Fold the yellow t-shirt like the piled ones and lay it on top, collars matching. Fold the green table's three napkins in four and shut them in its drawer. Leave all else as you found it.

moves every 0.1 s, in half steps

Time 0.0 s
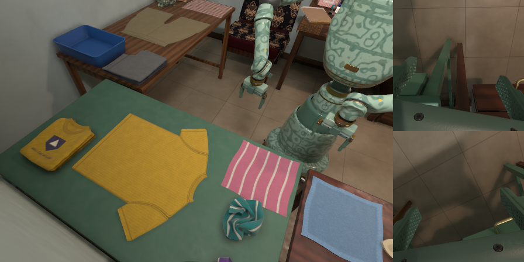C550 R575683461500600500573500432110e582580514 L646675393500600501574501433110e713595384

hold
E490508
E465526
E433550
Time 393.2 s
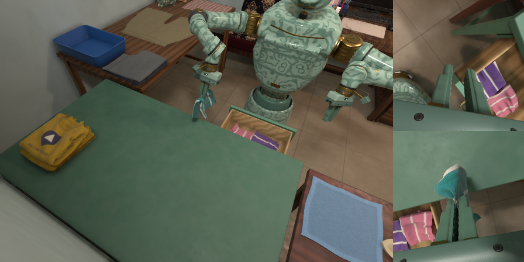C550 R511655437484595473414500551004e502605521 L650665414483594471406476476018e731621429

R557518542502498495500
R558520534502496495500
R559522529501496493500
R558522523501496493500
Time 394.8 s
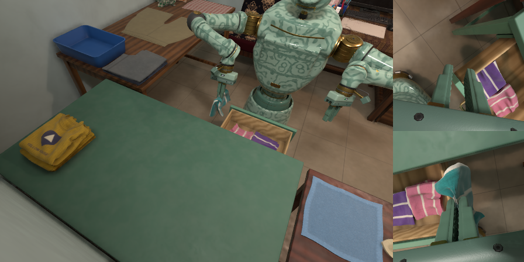C550 R531663447491596473412505548004e501609524 L650665414483594471406476476018e731621429

hold
hold
hold
hold
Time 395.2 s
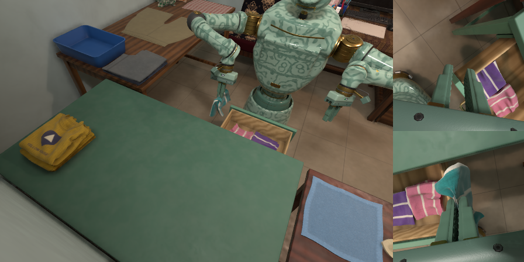C550 R531663447491596473412505548004e501609524 L650664414483594471406476476018e731621429

hold
hold
hold
R516502496
R533504489499500498500
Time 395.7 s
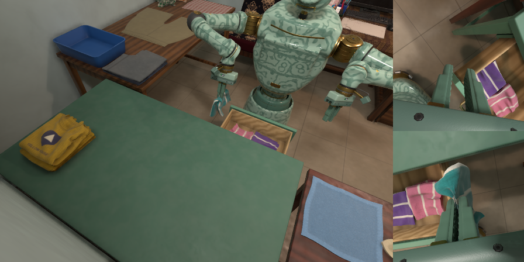C550 R532663446491596473412505548004e501609523 L650664414483594471406476476018e731621429

R546504484
R550504484499500498500e513498465
R557506483499500498500e516498462
R560508481498500496500e520500457
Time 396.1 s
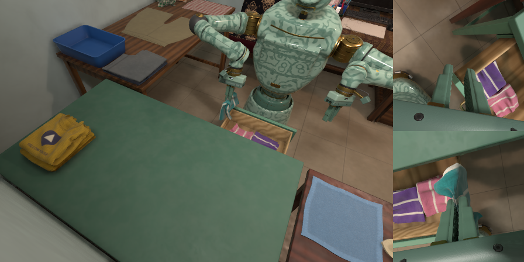C550 R542665442492596473412506548004e504609515 L650665414483594471406476476018e731621429

R564510476498500496500
R566512475498500496500
R570512473498500496500
R570514470498500496500
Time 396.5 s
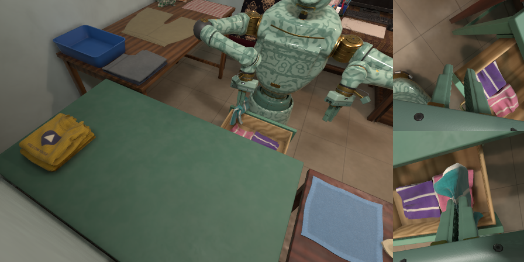C550 R556667437494596472413509548004e510611504 L650664414483594471406476476018e731621429

R571514468498500496500
R572516465498500496500
R572516465497500495500
R571516463496500493500
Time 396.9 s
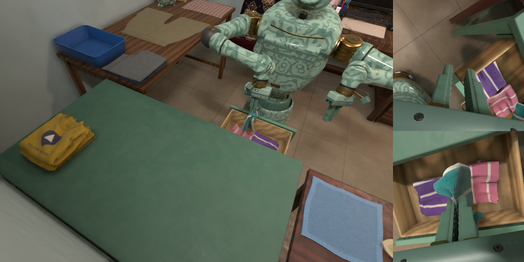C550 R571671429497596471413511548004e519614492 L650665414483594471406476476018e731621429

R569518464494500494500
R569520464494498494500
R567522468496498493500
R561522469496500493500
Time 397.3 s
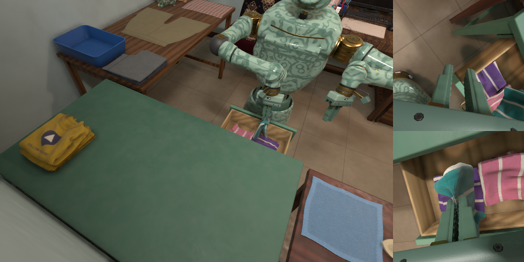C550 R586675421501595468413517547004e529619484 L650665414483594471406476476018e731621429

R555524472496500493500
R552526474496500493500
R547528477493500492500
R540528481493500492500
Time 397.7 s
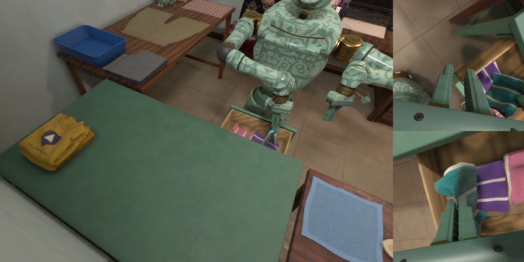C550 R597681415506594466414522547004e537625479 L650665414483594471406476476018e731621429

R534528483495500491500
R527524487496500493500
R517514493
hold
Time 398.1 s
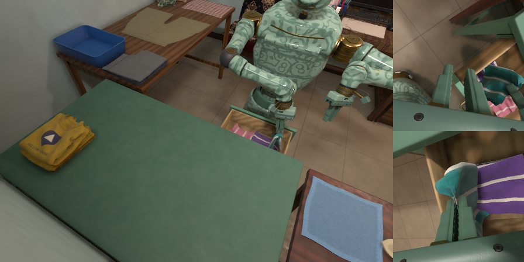C550 R602686412510593464416527546004e541630477 L650665414483594471406476476018e731621429

hold
hold
hold
hold
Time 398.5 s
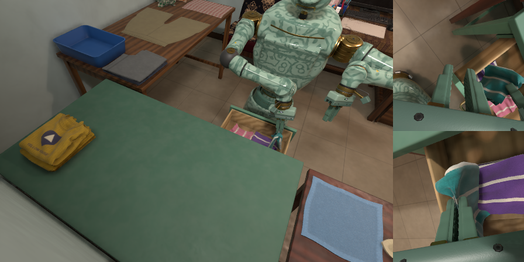C550 R602686412510593463416527546004e541630477 L650665414483594471406476476018e731621429

hold
hold
hold
hold
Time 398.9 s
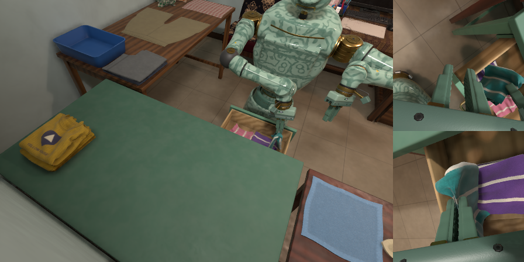C550 R602686412510593463416527546004e541630477 L650665414483594471406476476018e731621429

hold
hold
hold
hold
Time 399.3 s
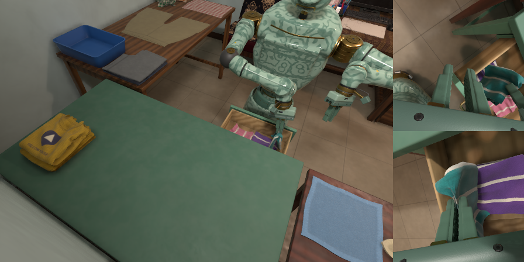C550 R602686412510593463416527546004e541630477 L650665414483594471406476476018e731621429

hold
hold
hold
R503500501499500498500
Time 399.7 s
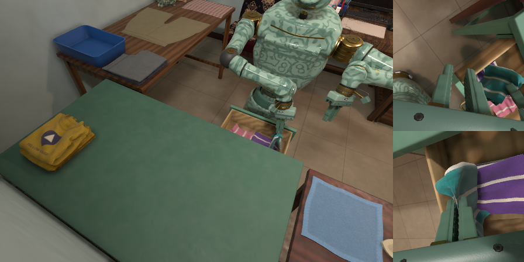C550 R602686412510593463416527546004e541630477 L650665414483594471406476476018e731621429

R508500498498500496500
R512500493496500493500
R518500490495500491500
R518500490494500489500
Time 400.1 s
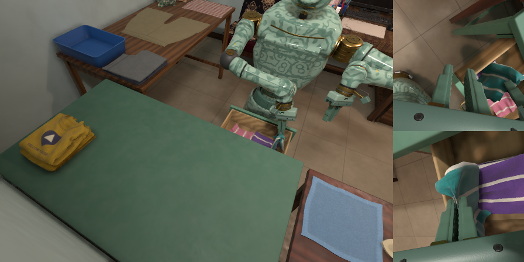C550 R605687411515591461417533546004e542632477 L650665414483594471406476476018e731621429

R518502492493500488500
R515506494492500486500
R512514493491500487500
R509524495492500486500
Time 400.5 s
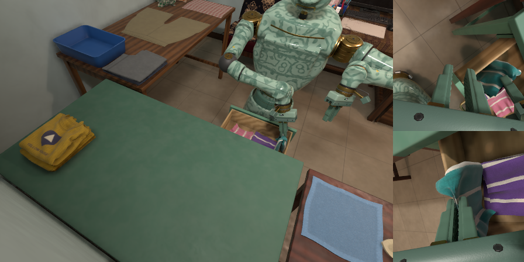C550 R608689409523587456421543543004e541637479 L650664414483594471406476476018e731621429

R501526502493500488500
R492526507494500489500
R477526513493500492500
R467526518495500491500
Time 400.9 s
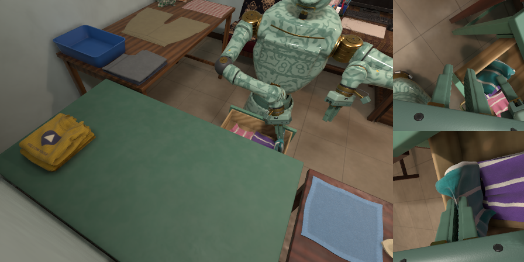C550 R605695411529583452424550541004e537645484 L650665414483594471406476476018e731621429

R464526522495500491500
R465524519496500493500
R467524518497500495500
R469524519497500495500
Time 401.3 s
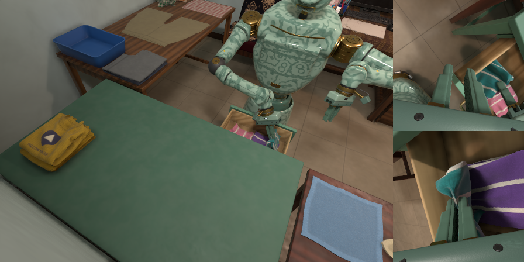C550 R598701415533580450427555540004e529650491 L650665414483594471406476476018e731621429

R468524517497500495500
R468522517497500495500e473512533
R468522517497500495500
R470520516497500495500
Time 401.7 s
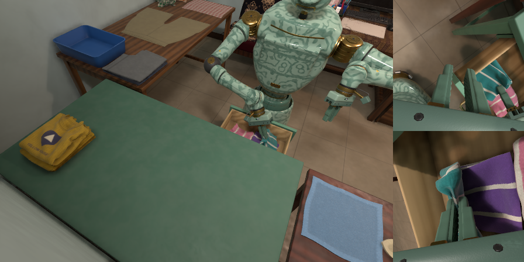C550 R591706418536578449429559539004e524653499 L650665414483594471406476476018e731621429

R473520517497500495500
R475518516
R477516513498500496500
R479514512498500496500
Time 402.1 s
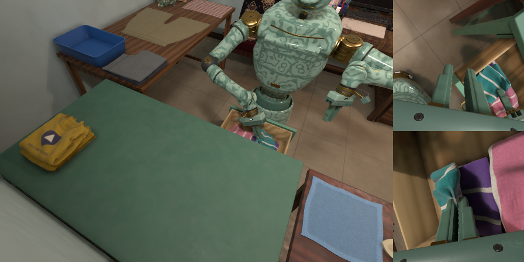C550 R586710421539576447431562538004e521656505 L650664414483594471406476476018e731621429

R481512511498500496500
R482512510
R489508506499500498500
hold
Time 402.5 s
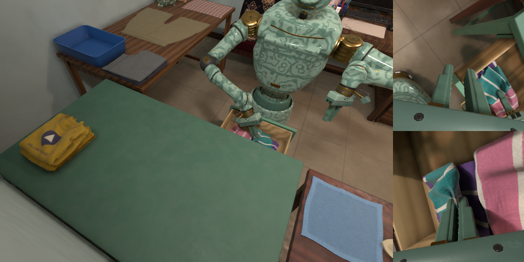C550 R583712423540575447432563537004e519657508 L650665414483594471406476476018e731621429

R501498502
hold
hold
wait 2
R518478490505500509500
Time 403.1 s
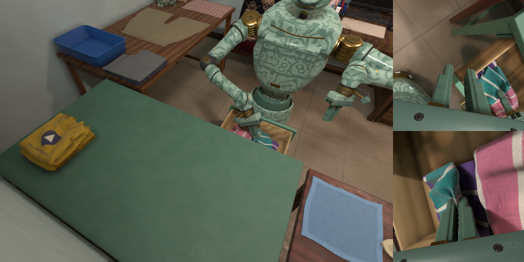C550 R583712423540575447432563537004e519657508 L650664414483594471406476476018e731621429

R533456482510500518500
R537442480510498522500e525444429
R533440484510498522500
R527436487510496522500
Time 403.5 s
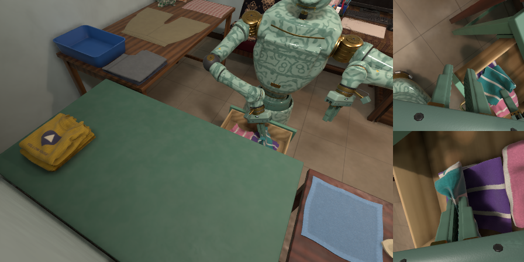C550 R590701419529583452424550541004e523648496 L650664414483594471406476476018e731621429

R524432489509494525500
R518432490510494526500
R513432491510492526500
R510440492507490526500
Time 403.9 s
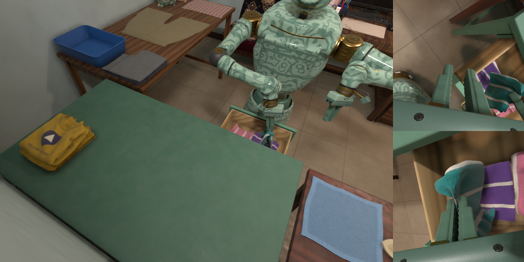C550 R594687417515590459414533540004e530632485 L650665414483594471406476476018e731621429

R505446497505486522500
R497452499502480517500
R491454500501476511500
R488458502500474509500
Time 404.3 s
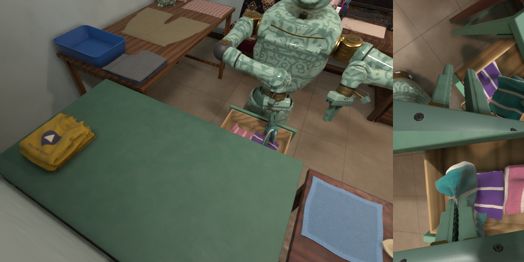C550 R593677416509593463406520528004e533622481 L650665414483594471406476476018e731621429

R484458504500472509500
R481460506500472509500
R477462508500474509500
R474464507500474509500
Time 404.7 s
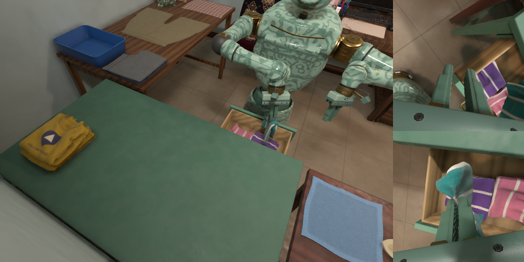C550 R589668417510593465401514509004e530615483 L650665414483594471406476476018e731621429

R473466508500472509500
R473470508500472509500
R471474509499474510500
R470476507499474510500
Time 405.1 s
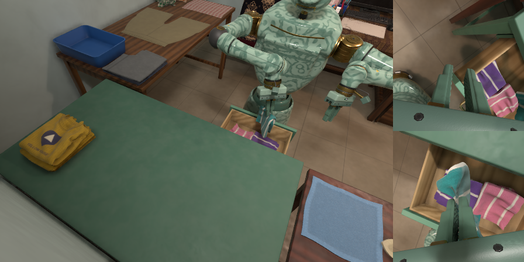C550 R584662419510594467401507489004e526609487 L650665414483594471406476476018e731621429

R469478506500474509500
R471482505500472509500
R471488505500472509500
R472490504498472505500
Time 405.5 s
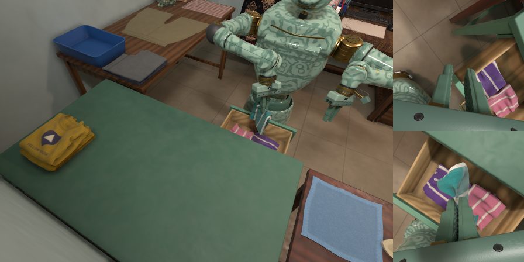C550 R577659420511595469405501469004e523606490 L650665414483594471406476476018e731621429

R472492504499474503500
R470494500500472500500
R469494497500472500500
R468496495500472500500
